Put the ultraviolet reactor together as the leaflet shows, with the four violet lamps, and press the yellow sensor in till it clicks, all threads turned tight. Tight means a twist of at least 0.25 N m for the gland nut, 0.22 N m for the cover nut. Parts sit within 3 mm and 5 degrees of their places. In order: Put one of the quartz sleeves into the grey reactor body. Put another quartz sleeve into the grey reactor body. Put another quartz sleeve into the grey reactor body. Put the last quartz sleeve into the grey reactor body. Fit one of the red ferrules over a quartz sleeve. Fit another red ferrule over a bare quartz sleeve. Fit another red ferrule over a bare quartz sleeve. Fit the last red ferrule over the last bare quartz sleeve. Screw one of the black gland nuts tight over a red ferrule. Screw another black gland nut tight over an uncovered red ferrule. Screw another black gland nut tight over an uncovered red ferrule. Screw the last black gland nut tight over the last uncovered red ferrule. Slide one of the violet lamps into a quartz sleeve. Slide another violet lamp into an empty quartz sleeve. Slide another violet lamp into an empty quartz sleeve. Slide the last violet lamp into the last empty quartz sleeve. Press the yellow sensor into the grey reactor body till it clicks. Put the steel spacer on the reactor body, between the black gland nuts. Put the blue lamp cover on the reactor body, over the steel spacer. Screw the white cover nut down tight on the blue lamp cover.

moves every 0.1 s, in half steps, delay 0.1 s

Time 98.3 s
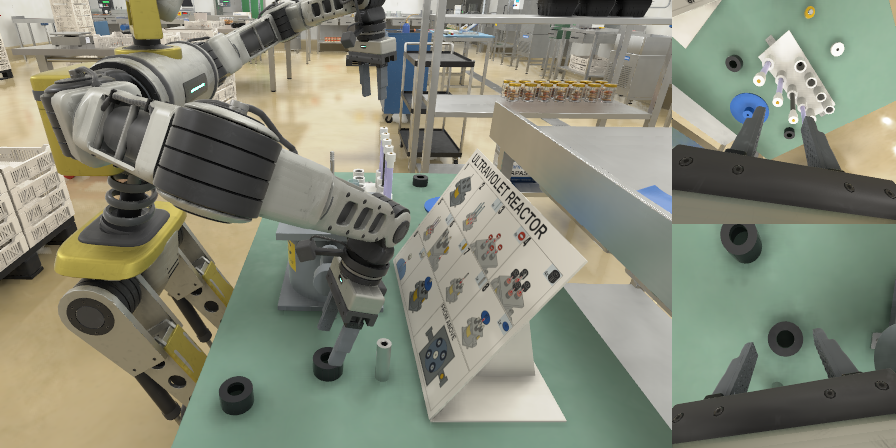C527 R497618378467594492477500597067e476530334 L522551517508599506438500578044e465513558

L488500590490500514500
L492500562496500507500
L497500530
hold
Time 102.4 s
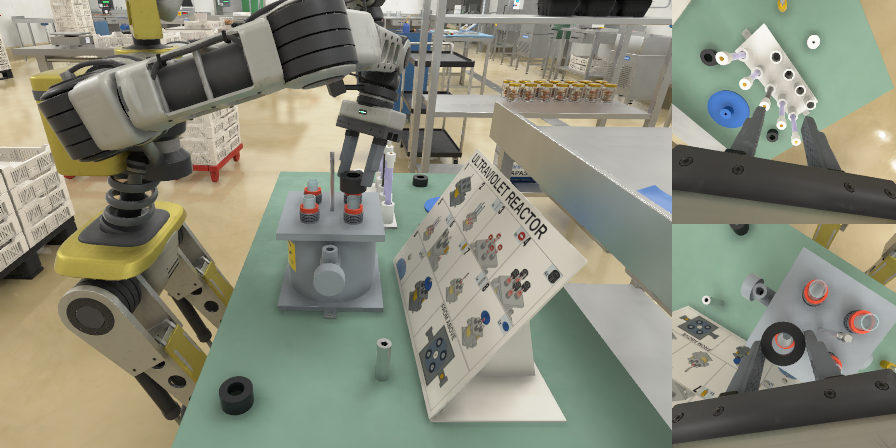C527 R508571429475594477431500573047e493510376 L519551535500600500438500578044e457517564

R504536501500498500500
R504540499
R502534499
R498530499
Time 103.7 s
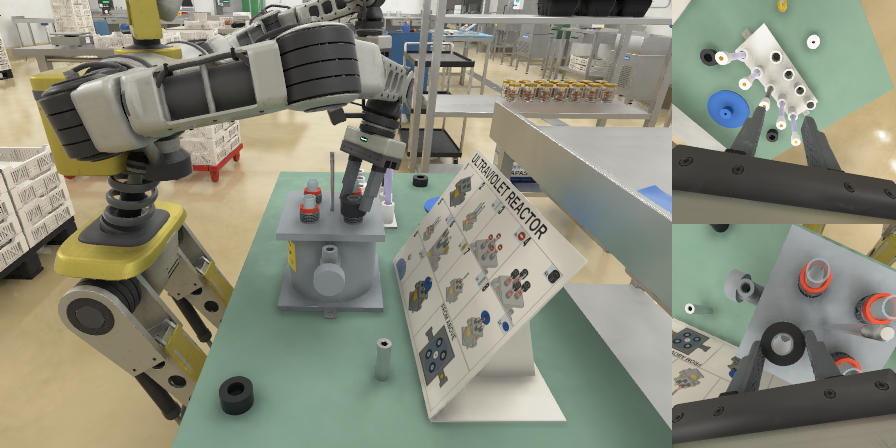C527 R508583429470594483449500586047e495517375 L519551535500600500438500578044e457517564

R501502498500604500500
R501502498500604500500
R501502498500602500500e479488446
R501502498500602500500
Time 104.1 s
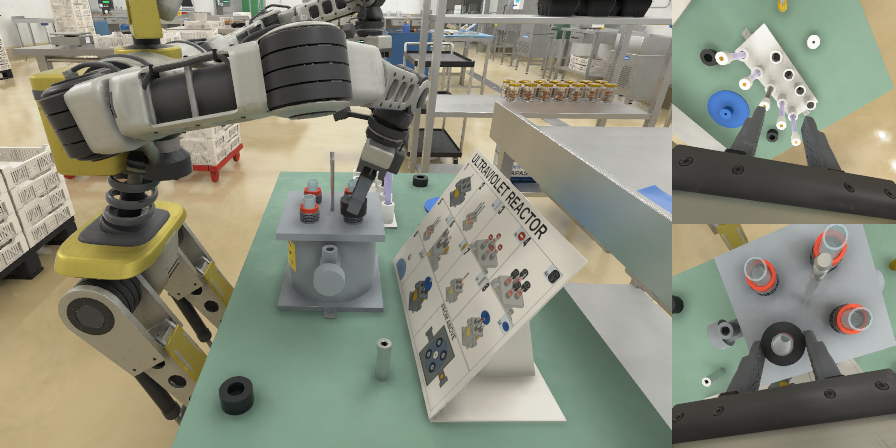C527 R508583429467594509524500597047e492516365 L519551535500600500438500578044e457517564

R501502498500604500500
R501502498500604500500e468470455
R501502498500604500500
R501502498500604500500 L502500501
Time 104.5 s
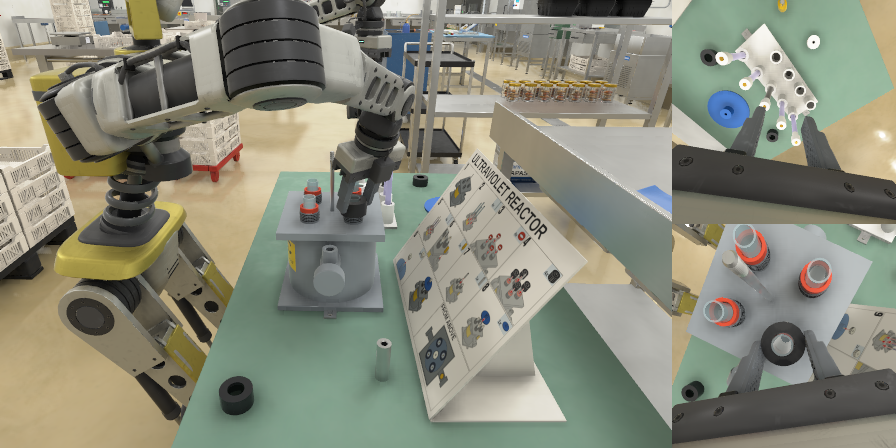C527 R508583429480594528580500560047e486511353 L519551535500600500438500578044e457518564

R501502498500602500500e470444495
R500502500499598502500
R500502500499594502500e475418543
R500502500499590502500
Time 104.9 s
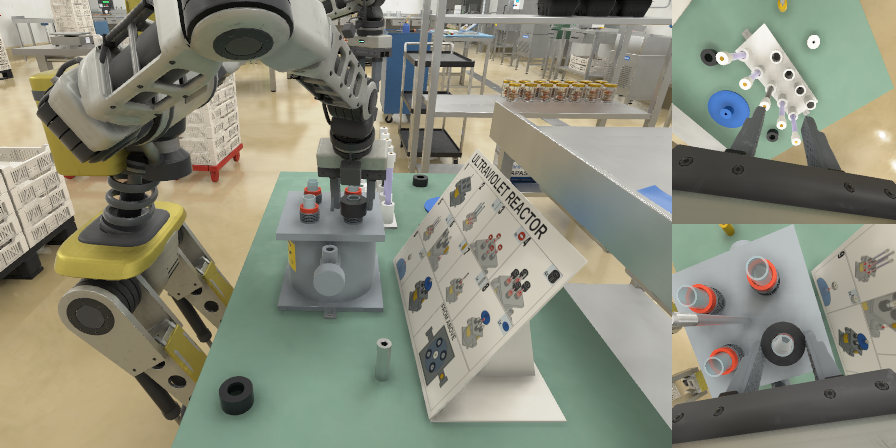C527 R508583429508594534598500478047e479500351 L519551535500600500438500578044e457517564

R500502500499586502500e471410591
R501502498499572502500
R501502498499540502500
hold
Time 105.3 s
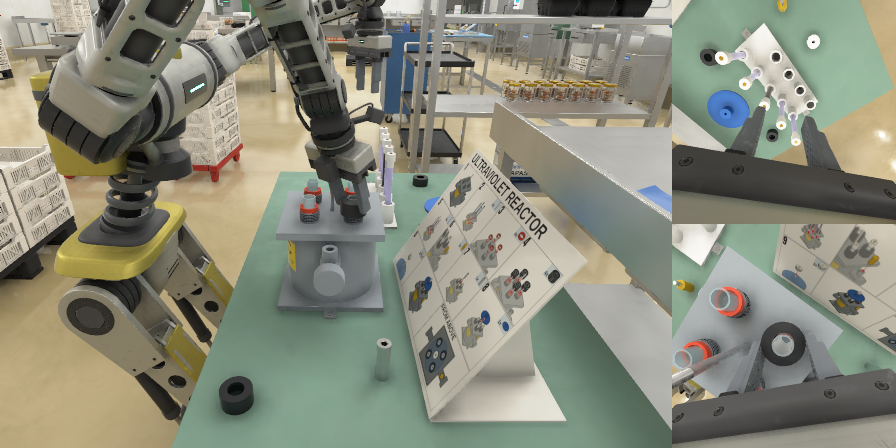C527 R508583429525594524571500429047e473481369 L519551535500600500438500578044e457517564

hold
hold
R500502500499460502510e527560423
R500502500499422502500e546622368
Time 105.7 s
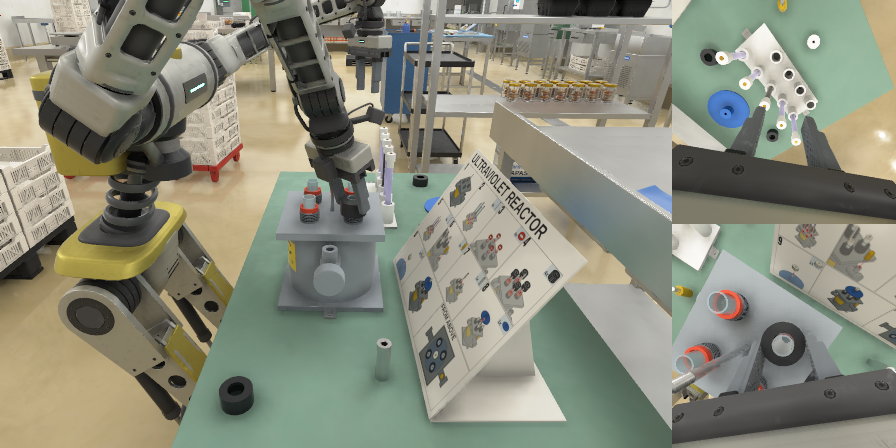C527 R508583429524594524572499431047e472480371 L519551535500600500438500578044e457517564

R502502501502408501500e541642383
R502500499500408500500e527614431
R501500498500406500500
R500500500500400500500
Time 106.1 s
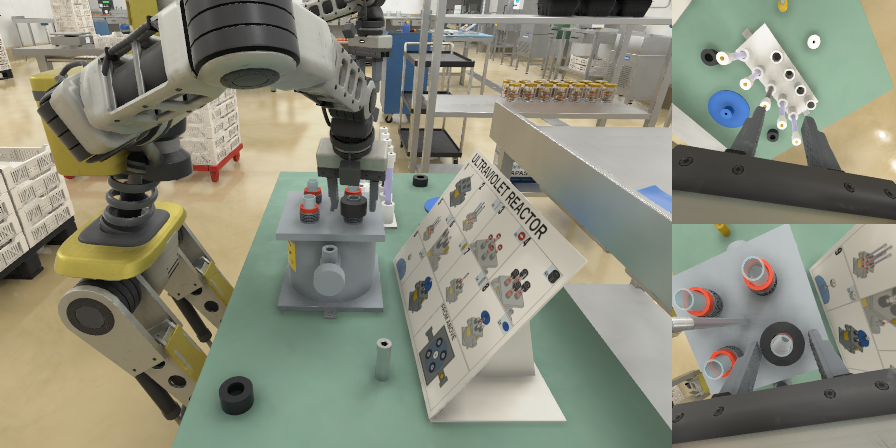C527 R508583429502594534600500492057e480505348 L520551535500600500438500578044e457517564

R502500501500396500500
R501500502502392501500e533534537
R499500502502386501500
R499500502501384498500
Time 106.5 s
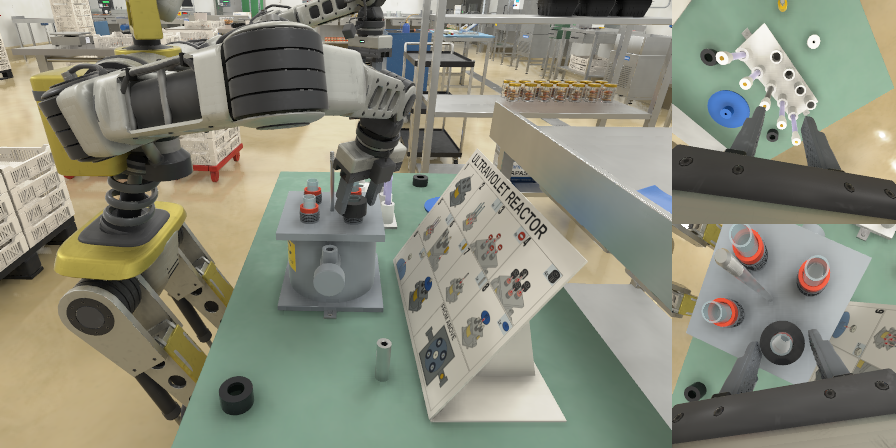C527 R508583429477594525575501567057e486516352 L520551535500600500438500578044e457517564

R500502500501384498500e531512565
R500502500500384500500
R500500500500384500500
R500500500500384500500
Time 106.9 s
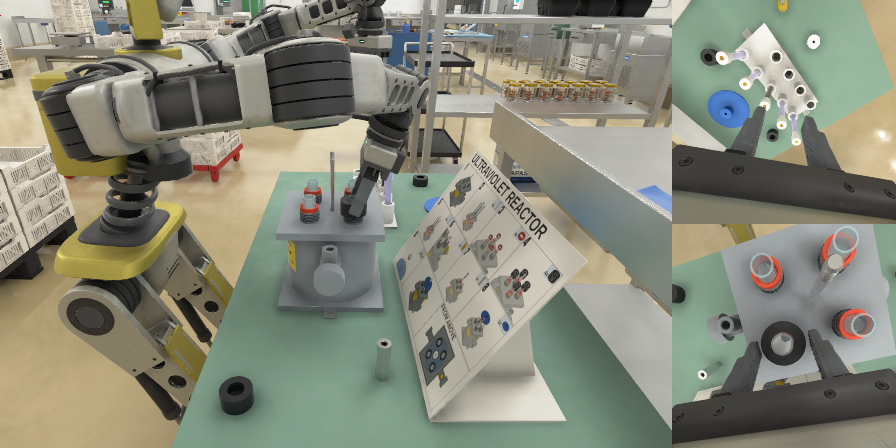C527 R508583429466594498495500600057e493520365 L520551535500600500438500578044e457517564

R499500502500388500500e510494551
R499500502500424500500
R500500500500470500500
hold
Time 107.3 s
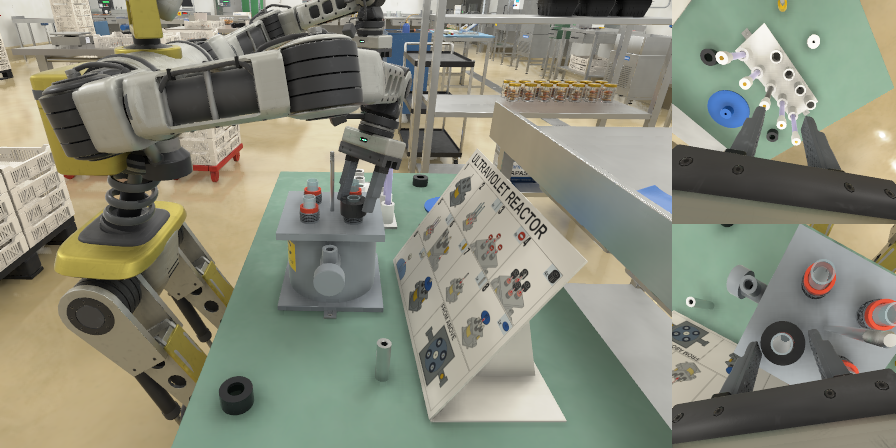C527 R508583430474594477434500575057e496520376 L520551535500600500438500578044e457517564

hold
R500500500500550500460
R500500500500598500460
R501502498500616500460e487498446
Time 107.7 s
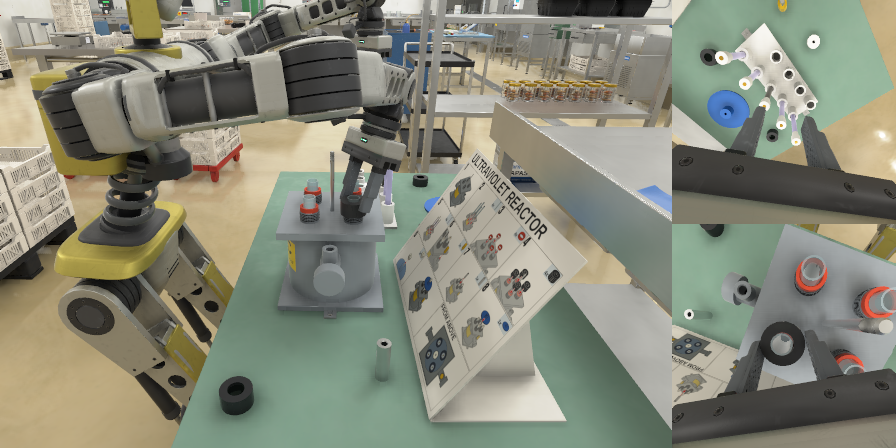C527 R508583430471594481445500584050e495520374 L520551535500600500438500578044e457517564

R501502498500616500490
R501502498500616500490
R501502498500616500490e471486431
R500502500500616500500
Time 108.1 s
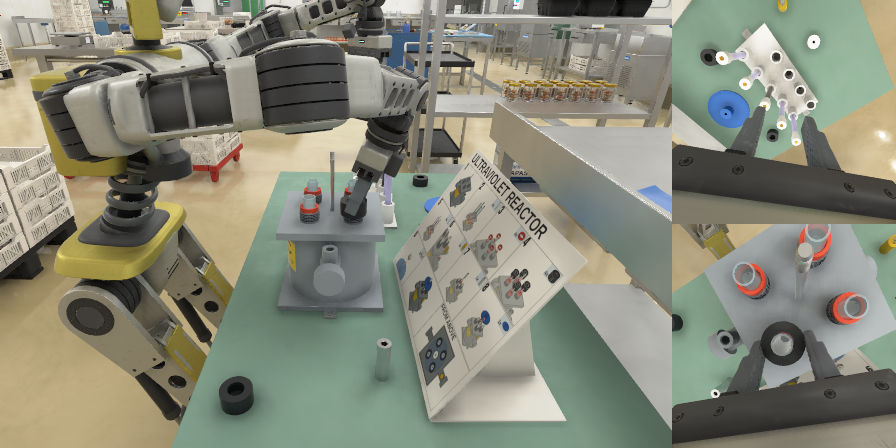C527 R508583429467594510530500595046e492520361 L520551535500600500438500578044e457518564

R500502500498616499500
R500502500500612500500e465466456
R500502500500608500500
R500502500500600500500e471442491
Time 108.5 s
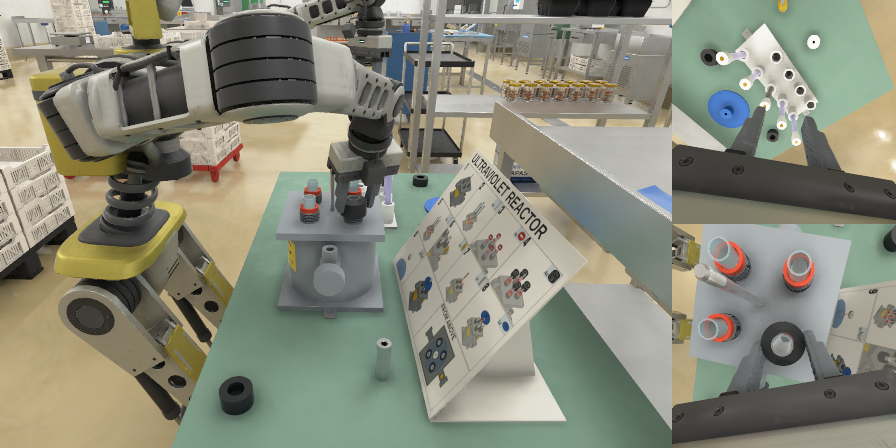C527 R508583429490594533596500529046e484514349 L520551535500600500438500578044e457517564

R500502500500592500500
R500502500500588500500
R500502500500586500500
R500502500499584502500e491438552
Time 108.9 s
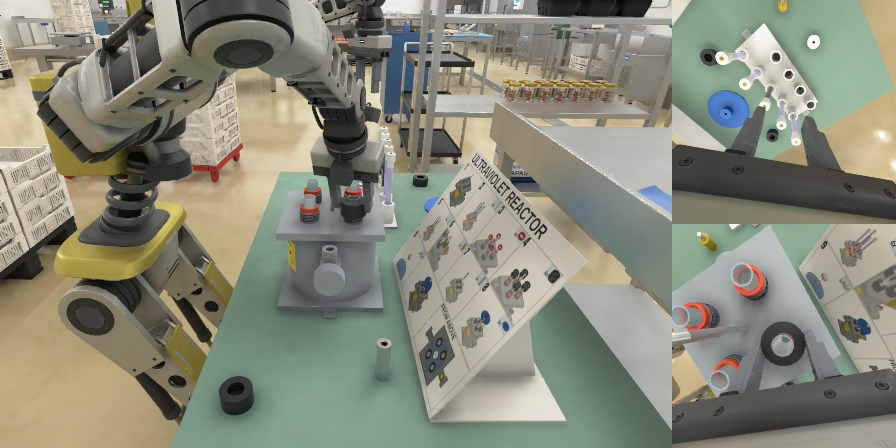C527 R508583429514594531592500460046e479501350 L519551535500600500438500578044e457517564

R500502500499568502500
R500500500500536500500
hold
hold
